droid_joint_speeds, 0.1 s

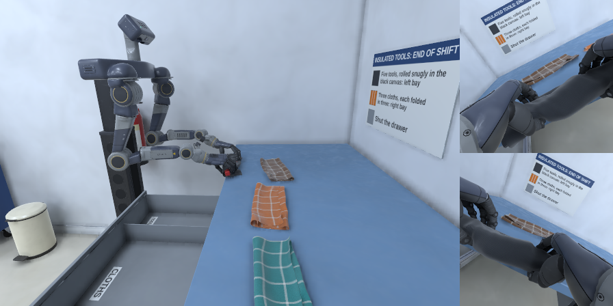R joints -1 -11 -13 100 -3 -24 15, 485 -79 830, 43 26 -86, 89 0 45, 31, tips 14 24 124, 21 70 126, 4 70 125, -12 65 122, -27 67 109. L joints 41 -13 -50 100 -1 -30 5, 487 62 835, 38 -25 -89, -92 0 -39, 38, tips 16 -25 123, 21 -74 125, 4 -82 126, -13 -82 121, -27 -74 109. Torso joints 612. Base. Camera 631 -1213 1282, -12 95 -30, 99 11 -4

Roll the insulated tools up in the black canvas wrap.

[0.00, -0.01, -0.01, 0.06, -0.01, -0.04, 0.00, 0.83, 0.001, 0.013, -0.001, 0.005, -0.015, -0.004, 0.000, 0.000, 0.000, 0.000, -0.011, 0.001, 0.001, -0.012, 0.000, 0.00, -0.02, -0.02, 0.06, -0.04, -0.05, 0.03, 0.77, 0.000, 0.000, 0.000, 0.000, 0.000, 0.000, 0.000, 0.000, 0.000, 0.000, 0.000, 0.000, 0.000, 0.000, 0.000, 0.000, 0.000, 0.000, 0.00]
